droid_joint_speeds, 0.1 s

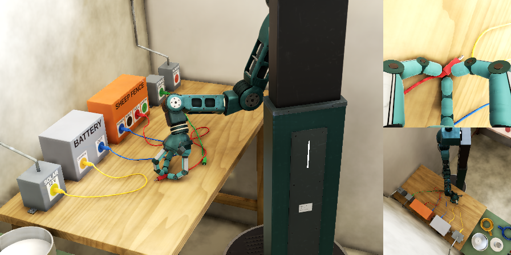R joints -96 17 84 36 -101 38, -60 456 6, -24 49 -84, 60 75 27, 17, tips 0 -18 135, 14 8 135, -15 8 135. Torso joints 682. Base. Camera -1497 538 983, 87 -11 -49, -16 -98 -6

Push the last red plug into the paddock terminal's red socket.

[0.00, 0.00, 0.00, 0.00, 0.00, 0.00, 0.90, 0.000, 0.000, 0.000, -0.019, -0.010, -0.010, 0.025, -0.014, -0.018, 0.000, 0.000, 0.000, 0.00]
